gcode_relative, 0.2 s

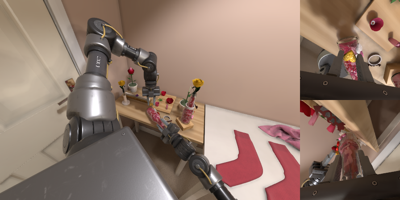R 391 355 51, 13 98 -16, -66 -3 -75, 36. L 417 489 109, -3 -9 -100, 81 -58 3, 28. Base. Head 54 39. Camera 101 70 567, 46 63 -63, 81 -59 0

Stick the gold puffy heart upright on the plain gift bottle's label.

T1 G91 G1 X0.0 Y0.0 Z0.0 A0.0 B0.0 C0.0 S27.2
T2 G91 G1 X-5.7 Y-16.6 Z-1.8 A-0.6 B1.6 C14.4 S25.1
